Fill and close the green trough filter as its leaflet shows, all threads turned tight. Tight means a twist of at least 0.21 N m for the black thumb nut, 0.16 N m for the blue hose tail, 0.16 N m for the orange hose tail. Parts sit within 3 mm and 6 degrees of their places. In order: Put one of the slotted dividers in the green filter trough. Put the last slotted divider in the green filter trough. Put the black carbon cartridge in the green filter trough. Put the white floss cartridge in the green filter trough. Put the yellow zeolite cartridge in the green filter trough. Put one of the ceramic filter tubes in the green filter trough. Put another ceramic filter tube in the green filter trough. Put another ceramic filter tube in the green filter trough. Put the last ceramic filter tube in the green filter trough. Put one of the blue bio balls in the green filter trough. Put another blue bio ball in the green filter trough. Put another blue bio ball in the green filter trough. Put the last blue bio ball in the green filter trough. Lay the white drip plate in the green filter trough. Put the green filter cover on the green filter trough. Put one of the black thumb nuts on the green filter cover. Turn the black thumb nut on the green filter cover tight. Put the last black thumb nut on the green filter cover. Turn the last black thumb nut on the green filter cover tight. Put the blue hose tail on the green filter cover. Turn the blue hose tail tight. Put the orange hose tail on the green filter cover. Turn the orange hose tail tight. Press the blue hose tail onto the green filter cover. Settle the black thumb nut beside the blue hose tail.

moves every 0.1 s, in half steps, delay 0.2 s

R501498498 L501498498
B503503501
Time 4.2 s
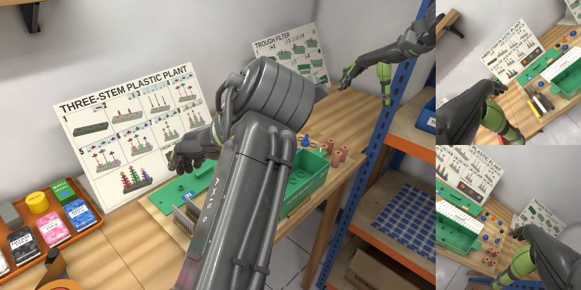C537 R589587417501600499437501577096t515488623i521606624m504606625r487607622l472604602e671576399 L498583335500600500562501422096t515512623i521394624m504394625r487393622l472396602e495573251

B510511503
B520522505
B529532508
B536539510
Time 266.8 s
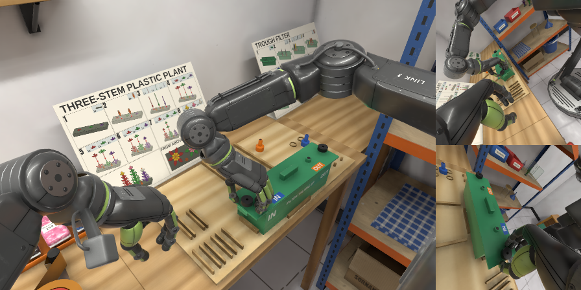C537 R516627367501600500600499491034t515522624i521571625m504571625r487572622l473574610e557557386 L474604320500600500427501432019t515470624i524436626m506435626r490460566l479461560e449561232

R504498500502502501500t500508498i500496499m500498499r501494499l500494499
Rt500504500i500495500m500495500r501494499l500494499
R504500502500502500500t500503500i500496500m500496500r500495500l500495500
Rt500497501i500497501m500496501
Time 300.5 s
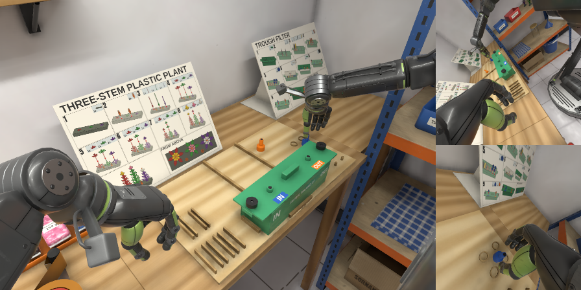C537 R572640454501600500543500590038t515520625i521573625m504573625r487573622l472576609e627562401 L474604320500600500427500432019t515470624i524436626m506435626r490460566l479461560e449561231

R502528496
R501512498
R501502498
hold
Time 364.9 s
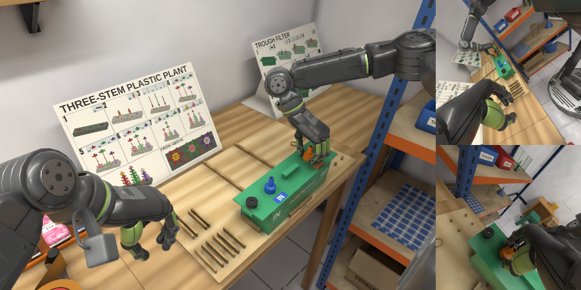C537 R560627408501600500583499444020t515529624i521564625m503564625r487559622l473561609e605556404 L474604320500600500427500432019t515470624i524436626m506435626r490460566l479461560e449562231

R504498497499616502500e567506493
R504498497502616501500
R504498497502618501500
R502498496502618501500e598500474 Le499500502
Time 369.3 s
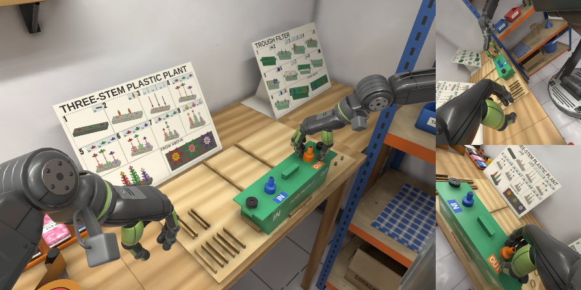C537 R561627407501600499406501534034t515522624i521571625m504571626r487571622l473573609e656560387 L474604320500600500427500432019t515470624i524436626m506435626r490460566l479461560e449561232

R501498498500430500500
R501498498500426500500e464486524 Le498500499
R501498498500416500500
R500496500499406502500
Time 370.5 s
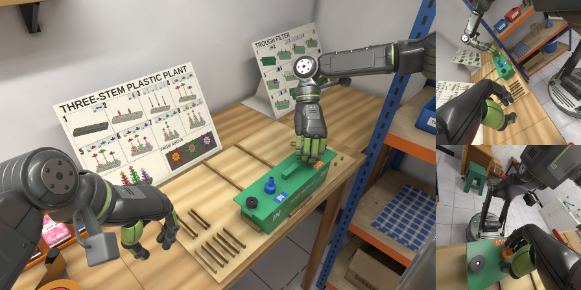C537 R561626408500600500517500401034t515522624i521571625m504571626r487571622l473573609e620556403 L474604320500600500427500432019t515470624i524436626m506435626r490460566l479461560e449561232

R501504498501382498500
R502502501501384498500
R500500500501416498500
R500500500503462499500e489492499
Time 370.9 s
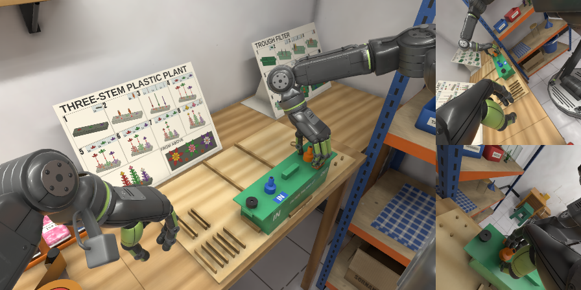C537 R561627408501600499586499449034t515522624i521571625m504571626r487571622l473573609e606554403 L474604320500600500427500432019t515470624i524436626m506435626r490460566l479461560e449562231

hold
hold
Rt500504500i500498500m500497500r500497500l500498500
R503500499500502500500t500506500i500489500m500489500r500494500l500490500
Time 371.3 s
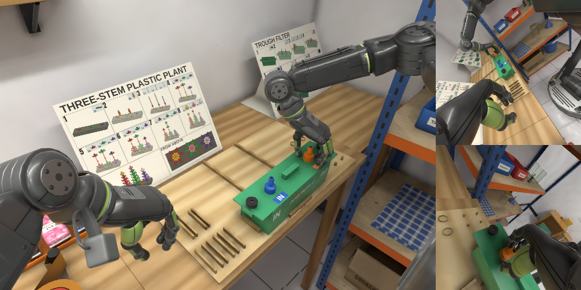C537 R560627408501600500597499474034t515522624i521571625m504571626r487571622l473573609e603553403 L474604320500600500427500432019t515470624i524436626m506435626r490460566l479461560e449562231

Rt500506500i500490500m500494500l500490500
R503498499500502500500t500505500i500494500m500494500r500494500l500495500
R501498498500502500500t500503499i500498499m500499499r500492500l500495500
R501498498500510500500t501510497i500495498m500497498l500496500
R501498498500546500500t501516495i500491497m500496498
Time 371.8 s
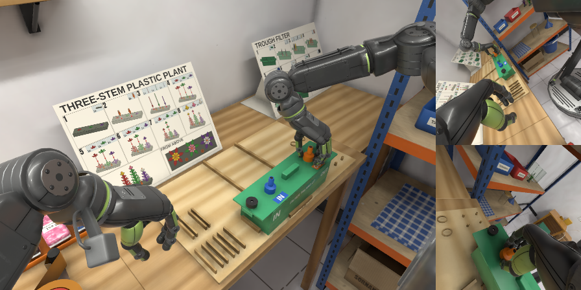C537 R561627408501600500596499473023t515526625i521564626m504564626r487565622l472564609e603553403 L474604320500600500427500432019t515470624i524436626m506435626r490460566l479461560e449562231

R504498497502584501500t502517495i499490497e512510502
R505498498502602501500i499490497m500495499r500499500l500499500
R505498498499604502500
R504498497499604502500e551508498
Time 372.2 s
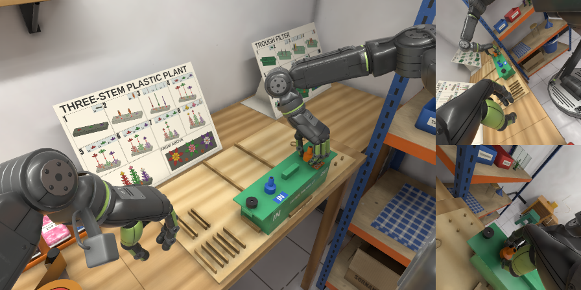C537 R560628408501600500583499444020t514529624i521564625m504563625r487559622l472560609e605554403 L474604320500600500427500432019t515470624i524436626m506435626r490460566l479461560e449562231

R504498497502604501500
R504496497502606501500
R504498497501606503500e585504485
R504498497501606503500
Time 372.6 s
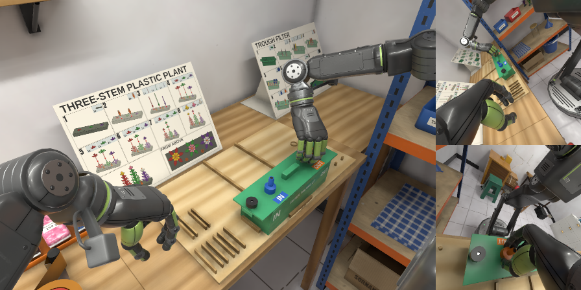C537 R561628407502600500519500402020t514529624i521564625m503563625r487558622l472560609e616556403 L474604320500600500427500432019t515470624i524436626m506435626r490460566l479461560e449562231

R504498497502606501500
R504498497502604501500
R504496497502604501500e584500459
R502496496501596503500
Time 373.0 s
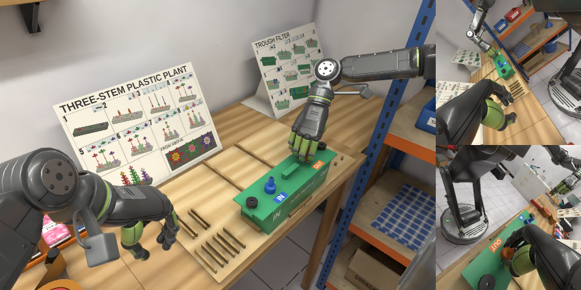C537 R561628407501600500444501417020t514529624i521564625m503563626r487558622l472560609e635558399 L474604320500600500427500432019t515470624i524436626m506435626r490460566l479461560e449562231

R502498496501586503500
R503498499502580501500
R501498498503572499500t504515496i499488497m501494498
R502498496503566499500
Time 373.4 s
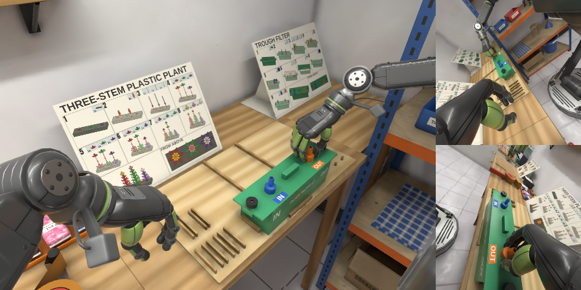C537 R561628407501600499404500474020t514530624i521564626m503564626r487558622l472560609e650558391 L474604320500600500427500432019t515470624i524436626m506435626r490460566l479461560e449562232

R502496496502558501500
R501496498502534501500
hold
hold
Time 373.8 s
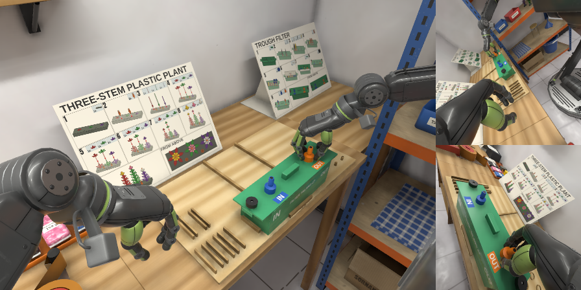C537 R560628407500600499403501523020t515530624i521565626m504563626r487558622l472560609e656560387 L474604320500600500427500432019t515470624i524436626m506435626r490460566l479461560e449562232

Rt502513496i500489496m500495498
R502496496500494500500t501506498i500495498m500498499
R502496496500472500500t500499500i500501500m500501500
R504496497501446498500t500497500i499503500m500503500r500503500l500503500
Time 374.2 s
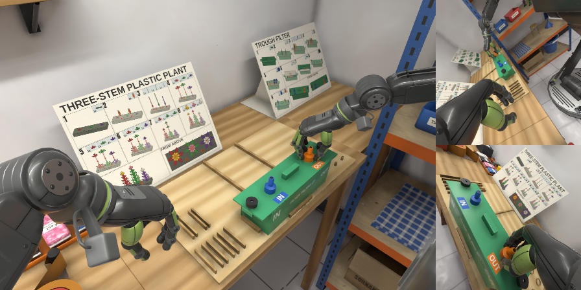C537 R560628407500600499404500528020t515529624i521564626m504563626r487558622l472560609e656560387 L474604320500600500427500432019t515470624i524436626m506435626r490460566l479461560e449562232

R504496497500438500500t499495500i500504500m500505500r500505500l500505500
R501496498499460502500t499493500i500506499m500508499r500514500l499513500
Rt500496500m501507499l500512500
Rt500498500i500502500m501503500r500508500
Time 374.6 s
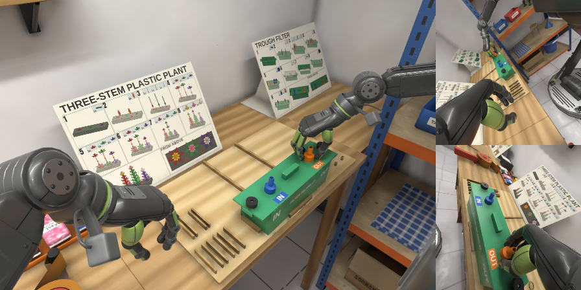C537 R561628407501600499400501496026t516526624i521569626m503566626r487560622l472562609e654560388 L474604320500600500427500432019t515470624i524436626m506435626r490460566l479461560e449562232

Ri500499500l501503500
Rt500507500i500495500m500495500r500493500l500493500
R499498497t500512500i500488500m500488500r500487500l500488500
Ri500488500m500488500l500488500
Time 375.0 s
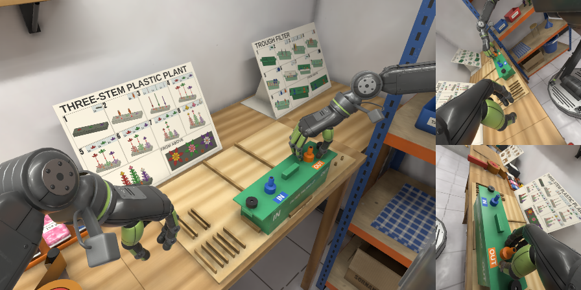C537 R561627407500600499400500490035t515522624i521572625m504572625r487572622l472574609e653559389 L474604320500600500427500432019t515470624i524436626m506435626r490460566l479461560e449562232

R499498497t500501500i500499500m499500500r500497499l500498500
Rt501511496i500498498m500501498
R501500498500502500500t502521492i499493496m500499497
R501498498t502524491i499490496m500495498
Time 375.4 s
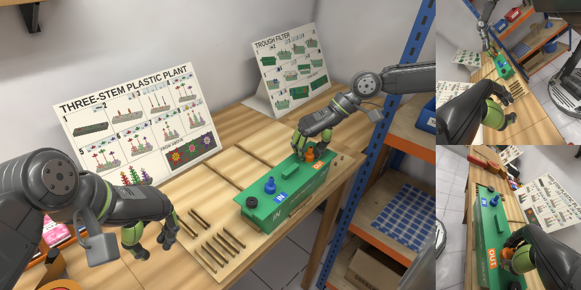C537 R560627407500600499400500490022t515527625i521565626m504565626r487560622l472562610e653559389 L474604320500600500427500432019t515470624i524436626m506435626r490460566l479461560e449562232

R499496497502502501500t502521492
R496496498502506501500t502521493i500487497m500492498r501499500l501498500
R496496498500528500500
R498498499501552498500m501493498
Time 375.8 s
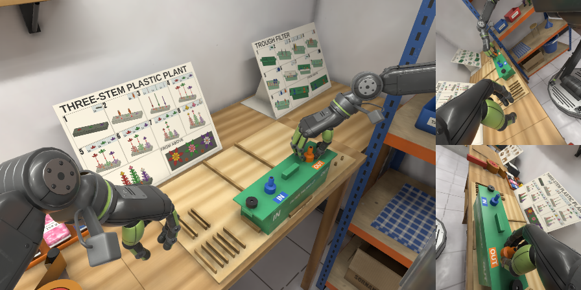C537 R561628407500600499400500491020t515531623i521566625m504566625r487562621l472565610e654560389 L474604321500600500427500432019t515470624i524436626m506435626r490460566l479461560e449562232

R499500497501564498500t502522492
R499500497500564500500
R500502500500566500500
R500502500500572500500
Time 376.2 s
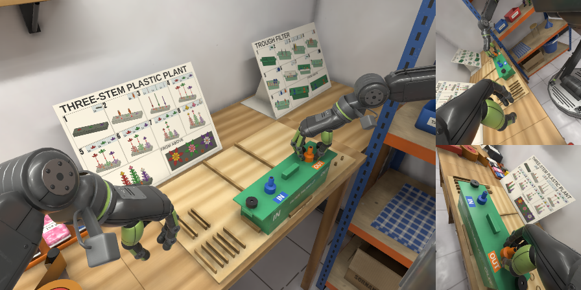C537 R561628406501600499403501523019t514531623i522564625m504566625r488562621l473563610e656560387 L474604320500600500427500432019t515470624i524436626m506435626r490460566l479461560e449562232

R499500502502574501500t508522492
R500500504502550501500
Rt513522492m500492497
R501500503501506498500
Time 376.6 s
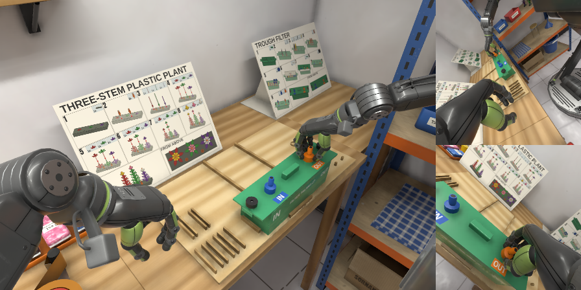C537 R560628406500600499426500567018t508532623i523563625m504566625r488562621l473563610e653560389 L474604320500600500427500432019t515470624i524436626m506435626r490460566l479461560e449562232

Rt515523492
hold
R502498501t512517495i498492497m500495498
Rt504506498i499497499m500498499
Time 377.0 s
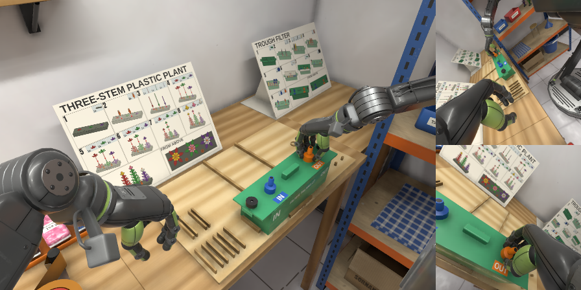C537 R560628406500600500432500573018t509531623i523563625m504566625r488561621l473563610e652560390 L474604320500600500427500432019t515470624i524436626m506435626r490460566l479461560e449562232

R502496501t499499500i500501500m500501500r500501500l500501500
Rt499497500i500503500m500503500r500504500l500504500
R501494498t500496500i500505500m500506500r500506500l500506500
Rt504493500i499506500r500509500l500509500
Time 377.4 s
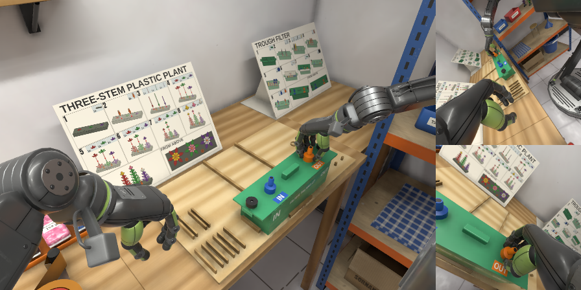C537 R560628406500600500432500573020t509530623i523564625m504566625r488562621l473563610e652560390 L474604320500600500427500432019t515470624i524436626m506435626r490460566l479461560e449562232

R502496496t505494501m500503500l500507500
Rt505496501
Rt503499501
Ri499500500
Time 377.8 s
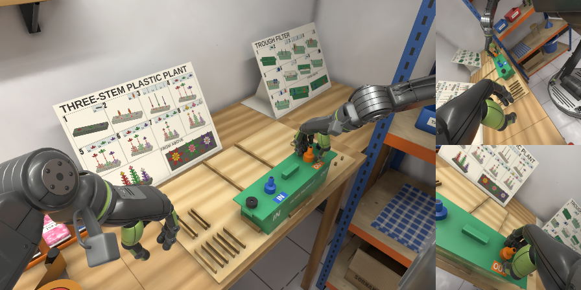C537 R560627406500600500432500574033t512523623i522571625m504572625r488570621l473572610e652560390 L474604320500600500427500432019t515470624i524436626m506435626r490460566l479461560e449562232

hold
R501498498500494500500t501502500
R501496498498468499500t501500500
R501494498498438499500
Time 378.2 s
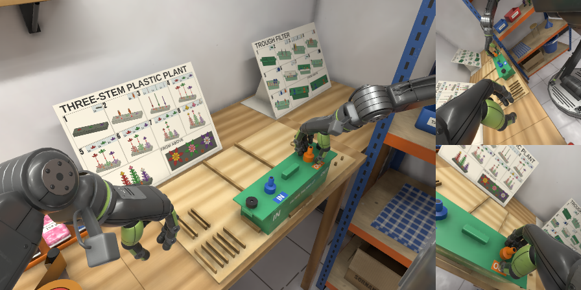C537 R560627406500600500432500573034t514522624i521571625m504572625r488572621l473574610e652560390 L474604320500600500427500432019t515470624i524436626m506435626r490460566l479461560e449562232

R501494498500428500500
R503496499501430503500
R502500501499432502500
R500502500500432500500
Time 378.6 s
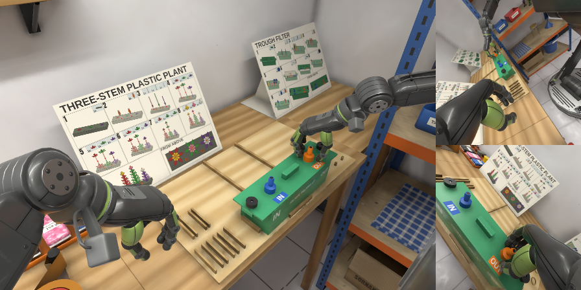C537 R560627406501600499408501539034t515522624i521571625m504572625r488572621l473574610e656561387 L474604320500600500427500432019t515470624i524436626m506435626r490460566l479461560e449562232

R499500497500438500500
R501498498501462503500
R500498496501486503500
hold
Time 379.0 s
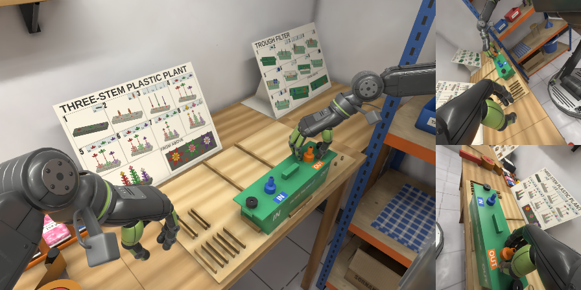C537 R560627407500600499400500494034t515522624i521571625m504572625r488572621l473574610e654560388 L474604321500600500427500432019t515470624i524436626m506435626r490460566l479461560e449562232

R502498496
Rt500507500i500494500m500494500r500494500l500495500
Rt500512500i500489500m500489500r500489500l500490500
R503498499t500512500i500489500m500489500r500489500l500489499
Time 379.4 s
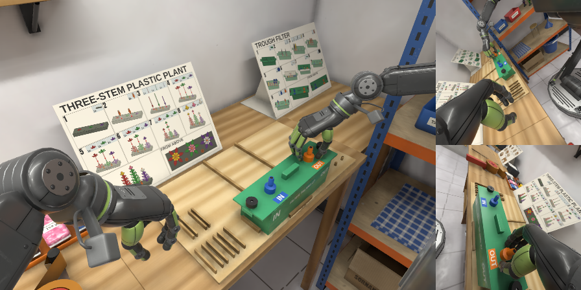C537 R560627406500600499400500491034t515522624i521571625m504571625r488572621l473574610e654560388 L474604320500600500427500432019t515470624i524436626m506435626r490460566l479461560e449562232

R503498499501502498500t500502499i500501500m500501500r500497500l500496499
Rt501512496i500497498m500501498
R501500498500502500500t502520492i499491496m500497497
Rt502523492i499488496m500495498
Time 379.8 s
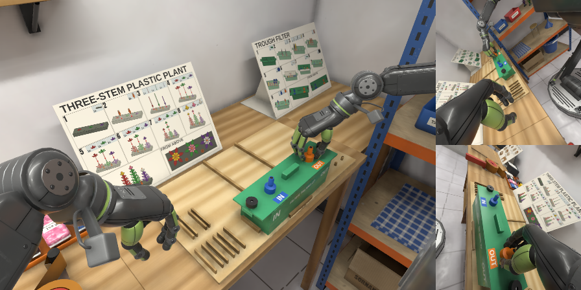C537 R560627407500600500400500492023t515528625i521566626m504566626r488562621l473564609e654560388 L474604320500600500427500432019t515470624i524436626m506435626r490460566l479461560e449562232

Rt501523492i499487496m501492498r500499500l500499500
R498496499500508500500t501521493i500486496r500498500l500498500
R498498499500532500500r500497500
R498500499500554500500
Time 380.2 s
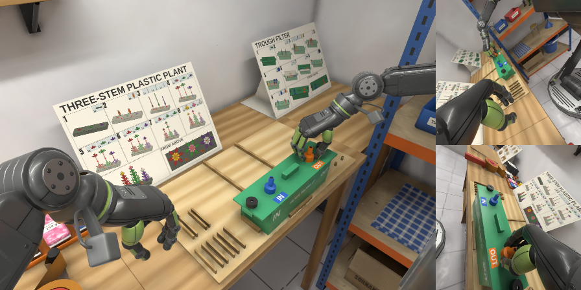C537 R561628407500600499400500494019t516531624i521565625m504566625r488563621l473564609e654561388 L474604320500600500427500432019t515470624i524436626m506435626r490460566l479461560e449562232

R499500497500564500500t502520493i499489497
R500502500502566501500t505523492i498489496
R501502503502570501500t508523492m499491497
R503500504500576500500t510523492i499491497
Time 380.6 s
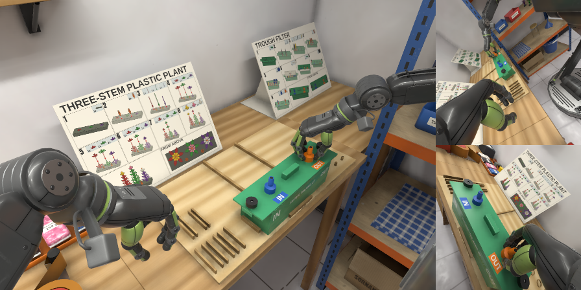C537 R560628406500600499405501531019t510531623i522562625m505567625r488560621l473563609e656561387 L474604320500600500427500432019t515470624i524436626m506435626r490460566l479461560e449562232

R503500506500568500500t512523492
R503500506503540499500
hold
Rt514523492i498493498
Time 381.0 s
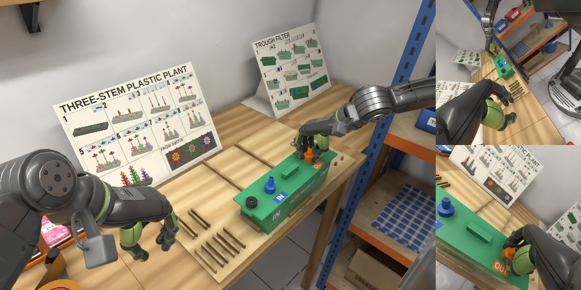C537 R560628406499600500429500571017t509531623i522560624m504567625r488560621l473563609e653561389 L474604320500600500427501432019t515470624i524436626m506435626r490460566l479461560e449562232

R504498505498504499500
Rt515523492m501489496
hold
Rt510514496i499495498m501493498
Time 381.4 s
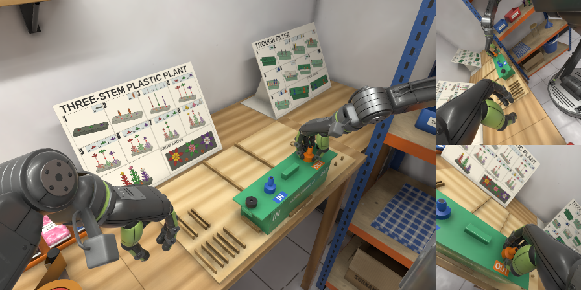C537 R560628406500600500431500573017t509532623i523561624m503567625r488560621l473563609e652561389 L474604320500600500427500432019t515470624i524436626m506435626r490460566l479461560e449562232

R504498502t502503500i500499500m500499500
R504496500501502498500t500498500i500502500m500502500r500502500l500502500
R504494500t500497500i500504500m499504500r500504500l500504500
Rt501491500i500509501m500507500r500512500l500510500
Rt504489500i499511500m500507499r500510500l500511500
R503496499t505492501i498511501m501502500r500509500
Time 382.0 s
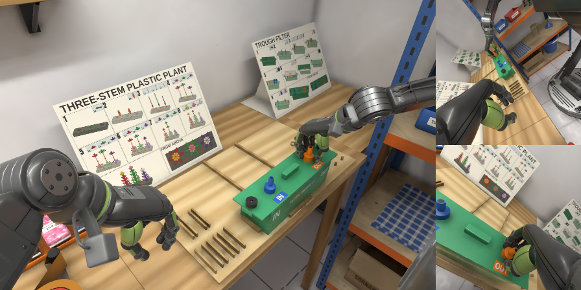C537 R560628406500600500432500573022t509529624i523563625m504569625r488562621l473565609e652561390 L474604320500600500427500432019t515470624i524436626m506435626r490460566l479461560e449562232

Rt504497501i498504500
Rt503500500
hold
Rt501501500
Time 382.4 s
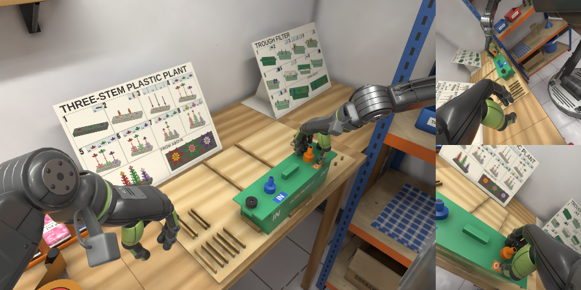C537 R560627406500600500432500573040t513519624i522575625m504574625r488573621l473575609e652561389 L474604320500600500427500432019t515470624i524436626m506435626r490460566l479461560e449562232

R501488498t500499500m500501500r500501500l500501500
R501462498i500501500
R496440491500496500500t500499500
R481432476500486500500
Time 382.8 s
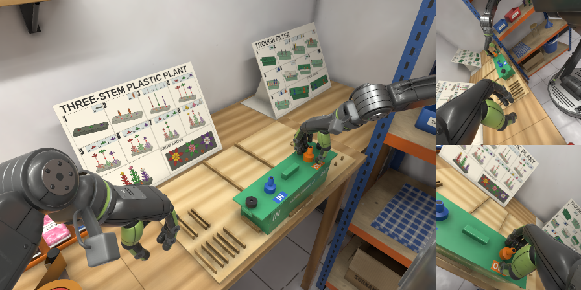C537 R560626406500600500432500573039t515520624i521574625m504574626r488574621l473576609e652561389 L474604320500600500427500432019t515470624i524436626m506435626r490460566l479461560e449562232

R459442458500470500500
R429466430500450500500e449476532
R408486409500438500500
R402498404498432499500
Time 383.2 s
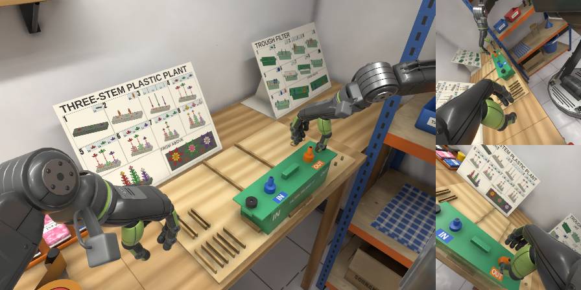C537 R554613400500600500421500562040t515519624i521575625m504574626r488575621l473576609e651559390 L474604320500600500427500432019t515470624i524436626m506435626r490460566l479461560e449562232

R410508410498436499500
R432518429499452502500
R458524452499468502500e446500516
R483514477
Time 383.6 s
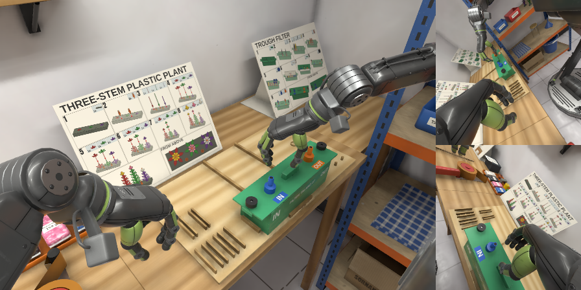C537 R534614381501600500402501519040t515519624i521575625m504574626r488575621l473576609e633555399 L474604320500600500427500432019t515470624i524436626m506435626r490460566l479461560e449562232

R497502494499496502500
hold
hold
hold
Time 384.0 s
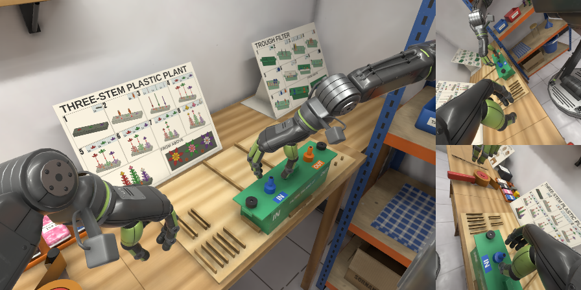C537 R530617377501600499400501509040t515519624i521575625m504574626r488575621l473576609e625555401 L474604320500600500427500432019t515470624i524436626m506435626r490460566l479461560e449562232

R503520499
R503542499
R503550499
R501544498
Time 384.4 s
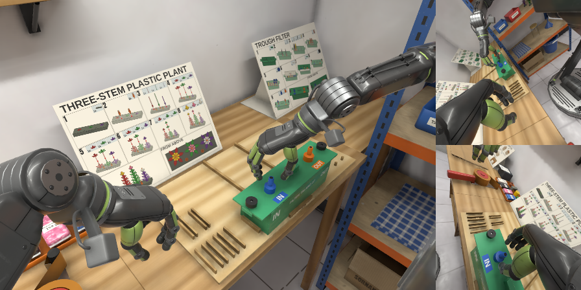C537 R530620377501600499400501509040t515519624i521575625m504574626r488575621l473576609e625556401 L474604320500600500427500432019t515470624i524436626m506435626r490460566l479461560e449562232

R503528499
hold
hold
hold
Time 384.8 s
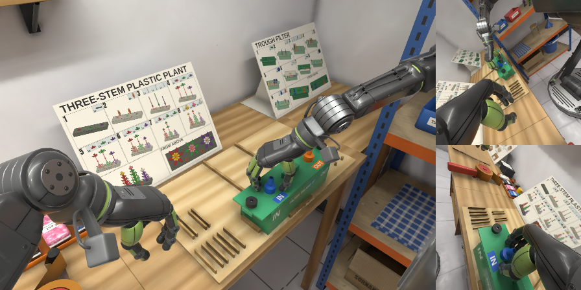C537 R530628377501600499400501509040t515519624i521575625m504574626r488575621l473576609e624560402 L474604320500600500427500432019t515470624i524436626m506435626r490460566l479461560e449562232

hold
Rt500506500i500495500m500494500r500494500l500493500
R500498500500502500500t500512500i500488500m500488500r500488500l500487500
Rm500488500r500488500l500487500
Rt500511500i500488500r500489500l500495500
Rt501500500i500499500m500499500r500494500l500496500
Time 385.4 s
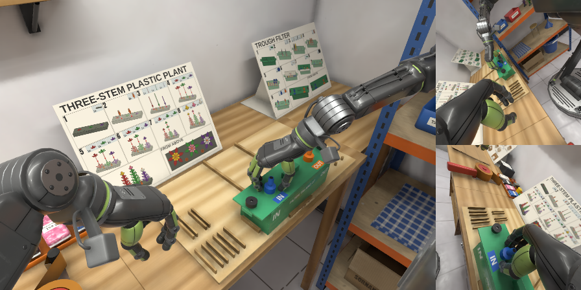C537 R530628377500600499400501510030t515524624i521570625m504569626r488569622l472570609e624560402 L474604320500600500427500432019t515470624i524436626m506435626r490460566l479461560e449562232

R501498498502502501500t501509497i499496498m500497498
Rt502519493i499491496m500495497
R503498499500506500500t502523492i499489496m500494497
R501498498500524500500t503522493i499489497m500493498r500499500l500499500
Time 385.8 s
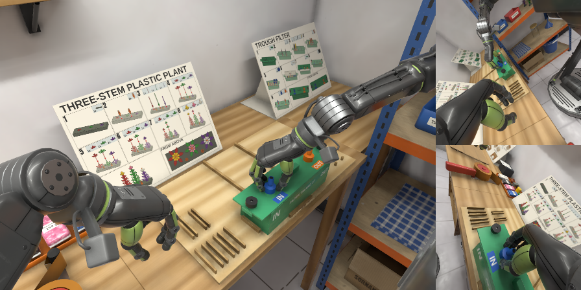C537 R530628377500600499401500511023t515527625i521565626m504564626r488559622l472562609e624560402 L474604320500600500427500432019t515470624i524436626m506435626r490460566l479461560e449562232

R501500498500542500500t503518495i499490497m500494498
R500500500500552500500t504519494i499489497m501493498e468510505 Le501500503
R500500500500556500500t505517495i499491497
R500500500500556500500t507519494i499490497
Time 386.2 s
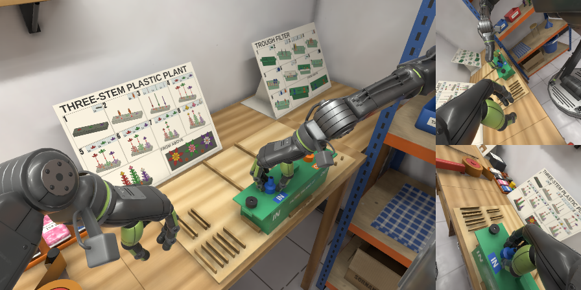C537 R530628377500600499404500527020t513529624i521564625m503564626r488558622l472561609e622562402 L474604320500600500427500432019t515470624i524436626m506435626r490460566l479461560e449562232

R502500501500552500500t509522493i499489497m500491497
R502500501501532498500t511524492i499488497
R502500501501512498500t514524492m500490496
Rt516524492
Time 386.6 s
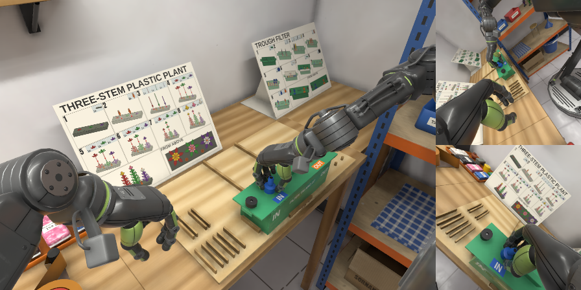C537 R530628377500600499421500562019t507530623i522562625m505564626r488558622l472560609e614565403 L474604320500600500427500432019t515470624i524436626m506435626r490460566l479461560e449562232

Rt517525492i498490496
R504500500500502500500
Rt512517496i499493498m500493498
R502498501t502504499i500498499m500498499
Rt499498500i500501500m500501500r500502500l500502500
